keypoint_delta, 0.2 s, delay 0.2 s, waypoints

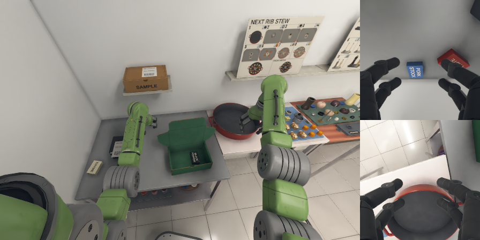R 361 553 467, 0 100 0, -99 0 15, 53, tips 18 -34 146, 18 35 147, -18 36 146, -18 -35 146. L -206 665 595, -4 89 45, -100 -1 -8, 64, tips 18 40 147, 18 -40 147, -18 -40 146, -18 40 146. Base. Camera 752, 0 72 69, 100 0 0

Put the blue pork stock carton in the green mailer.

R500500500505501500496501502t500500500i500501500m500500500r500500500 L514530569481472534488472549t500500499i500500500m500500500r500500500 B500500500
